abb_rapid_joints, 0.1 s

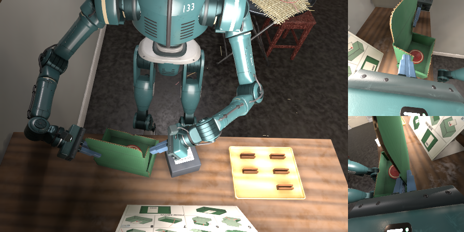R joints 37 45 -31 78 104 -78 -76, 518 -225 146, 10 81 -58, 99 -10 3, 7. L joints 43 22 -43 92 77 -65 -50, 511 -24 186, 15 -80 -58, -98 -6 -17, 0. Torso joints 427. Base. Camera 814 25 939, -51 2 -86, -5 100 5
T_ROB_R: MoveAbsJ [36.7,44.6,-30.7,77.8,104.1,-78.2,-76.3], vmax, fine, tool0;
T_ROB_R: g_MoveTo 6.7;
T_ROB_L: MoveAbsJ [43.1,21.5,-43.0,92.0,76.7,-65.0,-49.9], vmax, fine, tool0;
T_ROB_L: g_MoveTo 0.0;
Set_torso [427.0];
Set_base [0.0,0.0,0.0];

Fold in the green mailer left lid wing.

T_ROB_R: MoveAbsJ [30.4,47.5,-28.1,85.9,102.4,-71.3,-79.9], vmax, fine, tool0;
T_ROB_R: g_MoveTo 0.0;
T_ROB_L: MoveAbsJ [44.3,26.4,-44.7,102.9,68.8,-67.5,-41.6], vmax, fine, tool0;
Set_base [0.0,-0.1,0.0];
